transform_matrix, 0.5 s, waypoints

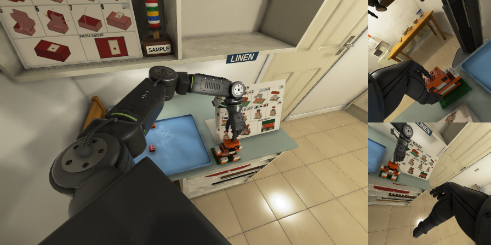R 352 -241 365, 0 0 -100, 92 39 0, 81, tips 13 -10 103, 18 89 104, 3 90 105, -11 90 102, -24 88 86. L 503 126 140, -1 -1 -100, 56 83 -2, 28, tips 12 -12 105, 13 -69 106, 6 -37 62, -9 -34 55, -18 -33 50. Base. Head 43 49. Camera 111 53 611, 48 45 -75, 68 -73 0
right matrix: -0.389 0.921 0.002 0.352 0.921 0.389 0.000 -0.241 -0.001 0.002 -1.000 0.365; gripper: 0.081; thumb: 0.013 -0.010 0.103; index: 0.018 0.089 0.104; middle: 0.003 0.090 0.105; ring: -0.011 0.090 0.102; little: -0.024 0.088 0.086
left matrix: -0.826 0.563 -0.012 0.503 0.563 0.826 -0.010 0.126 0.004 -0.016 -1.000 0.140; gripper: 0.028; thumb: 0.012 -0.012 0.105; index: 0.013 -0.069 0.106; middle: 0.006 -0.037 0.062; ring: -0.009 -0.034 0.055; little: -0.018 -0.033 0.050
base: 0.000 0.000 0.000
head: 0.749 0.849

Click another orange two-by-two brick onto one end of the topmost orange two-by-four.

right matrix: -0.389 0.921 0.003 0.351 0.921 0.389 -0.001 -0.242 -0.002 0.003 -1.000 0.366
left matrix: -0.884 0.467 -0.004 0.479 0.467 0.884 0.001 0.171 0.004 -0.001 -1.000 0.178; gripper: 0.027; thumb: 0.012 -0.011 0.105; index: 0.012 -0.067 0.105; ring: -0.009 -0.033 0.055; little: -0.018 -0.033 0.049
head: 0.747 0.849
